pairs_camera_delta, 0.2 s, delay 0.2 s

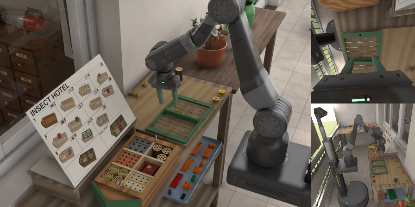R 52 -6 1781, 13 84 52, -87 -15 46, 54. Base. Camera 1995, 0 -82 -58

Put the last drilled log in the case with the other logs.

position x=+16 y=-58 z=+82 rotation rx=+1.0 ry=-1.0 rz=+1.9 | base forward=+0 left=+0 turn_left=+0.0
